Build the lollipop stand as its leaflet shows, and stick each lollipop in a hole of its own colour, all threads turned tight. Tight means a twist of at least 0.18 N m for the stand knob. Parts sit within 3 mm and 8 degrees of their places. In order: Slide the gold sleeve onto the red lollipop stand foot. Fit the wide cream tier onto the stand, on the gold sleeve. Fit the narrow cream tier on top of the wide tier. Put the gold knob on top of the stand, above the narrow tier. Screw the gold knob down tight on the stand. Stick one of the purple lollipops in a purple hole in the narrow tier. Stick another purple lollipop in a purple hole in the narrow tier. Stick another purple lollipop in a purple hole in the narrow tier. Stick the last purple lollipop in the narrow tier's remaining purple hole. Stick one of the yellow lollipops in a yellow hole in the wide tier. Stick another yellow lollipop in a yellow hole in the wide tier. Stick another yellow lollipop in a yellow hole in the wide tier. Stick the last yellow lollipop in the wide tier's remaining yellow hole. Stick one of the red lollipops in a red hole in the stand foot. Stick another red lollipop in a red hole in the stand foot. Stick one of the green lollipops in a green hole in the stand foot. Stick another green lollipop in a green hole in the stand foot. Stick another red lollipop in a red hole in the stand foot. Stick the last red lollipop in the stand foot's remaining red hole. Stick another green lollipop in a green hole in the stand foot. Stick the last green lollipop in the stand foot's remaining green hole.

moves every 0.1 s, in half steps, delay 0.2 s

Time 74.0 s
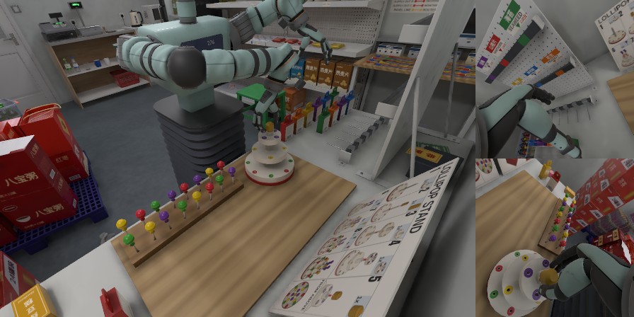C537 R524590419519597518426526437033t513516605i517562606m503562605e471534389 L563551455500600500404500528081t513510603i518411604m503410605e574500528

R498498499500464500500
hold
hold
R497498501498500499500t500503500i500496500m500497500
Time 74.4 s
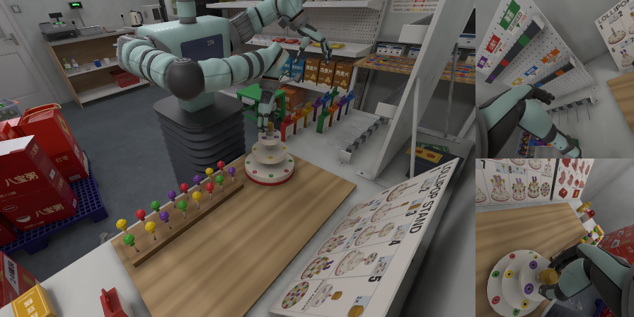C537 R524590419513597523450526417033t513516605i517562606m503562605e469538388 L563551454500600500404500528081t513510603i518411604m503410605e574500528

R497498501t500505500i500493500m500495500
Rt500505500m500495500
R497498501501502498500t500505500i500493500m500495500
R497498501501504498500t500499500i500498499m500495500
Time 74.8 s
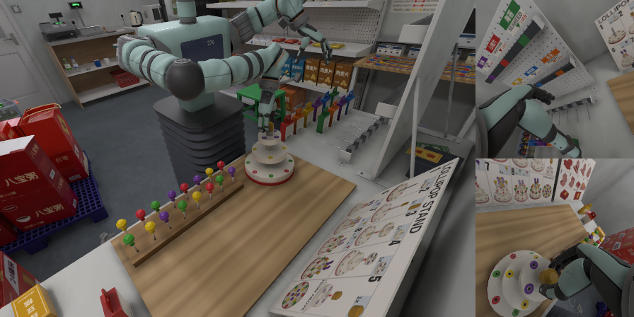C537 R524590419513597522450525417026t513519605i517557606m503558605e470538388 L563551455500600500404500528081t513510603i518411604m503410605e574500528

R497498501500504500500m500495500
R497498501500506500500m500495500
R497498501500510500500t501507499i500494499m500499499
R497498501500516500500t501515497i500489498m500497498
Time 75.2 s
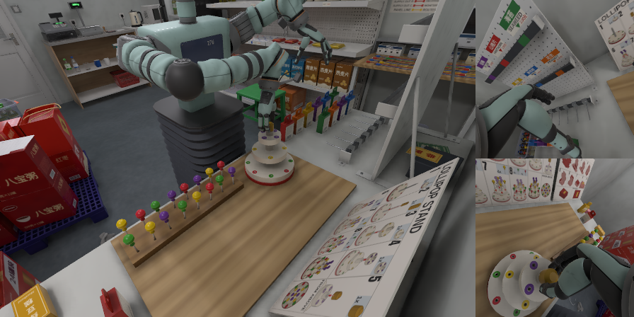C537 R524590419514597522448526418025t512518605i517557605m503554606e470537388 L563551454500600500404500528081t513510603i518411604m503410605e574500528

R498498504500526500500t502520495i500487497m500496498
R496498503500546500500t502517496i500489497
R496498503500566500500t503517495i499487496m501495498
R495498504501588498500
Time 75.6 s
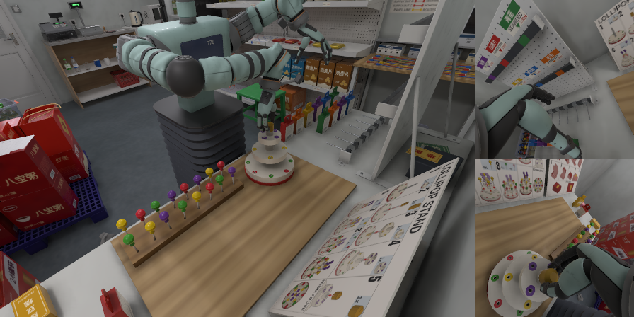C537 R524590419519597518430526433021t511521604i519555606m503553605e471534389 L563551455500600500404500528081t513510603i518411604m503410605e574500528

R497498505501604498500t504518495i498487496
R498498504500610500500t504520494i499485495m500494498
R498498504501612498500t505522493i499484494
R501498503501612498500
